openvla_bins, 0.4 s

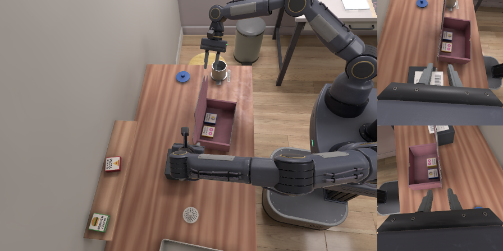R 100 -269 1167, -12 92 38, -96 -20 18, 34. L 15 76 985, 17 -19 97, 98 11 -16, 34. Base. Camera 1904, -8 -48 -87

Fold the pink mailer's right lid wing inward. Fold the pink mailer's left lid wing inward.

123 131 130 127 127 119 79 124 126 132 129 132 134 79 128 128 128
